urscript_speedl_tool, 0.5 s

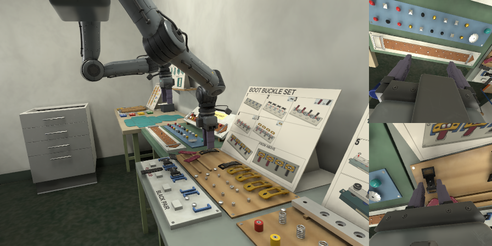R 82 288 949, 0 100 0, 28 0 -96, 32. L -103 128 1284, 0 100 0, 33 0 -94, 94. Base. Camera 1130, -1 20 98, 100 7 0

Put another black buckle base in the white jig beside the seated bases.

speedl(in_tool([-0.001, -0.001, 0.031, 0.09, 0.11, 0.02]), a=5) # right
rq_move(169) # right
speedl(in_tool([0.000, 0.000, 0.000, 0.00, 0.00, 0.00]), a=5) # left
rq_move(0) # left
set_base([0.000, 0.000, 0.000])
